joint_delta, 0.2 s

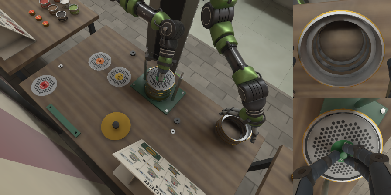R joints -63 -9 105 -32 -74 -124, 296 77 133, -2 -2 -100, -99 -17 2, 4, tips 0 -12 145, 12 9 147, -12 9 147. L joints 36 -8 97 -19 -53 -149, 383 473 87, 0 0 -100, 50 86 0, 126, tips 0 85 140, 12 -84 141, -12 -84 141. Torso joints 751. Base. Camera 788 147 851, -45 -12 -89, -35 93 6

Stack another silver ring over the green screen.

R500500479497519512496t500502499i500497499m500498499 L500501485496513506500t500494503i500506503m500505503 B500500500
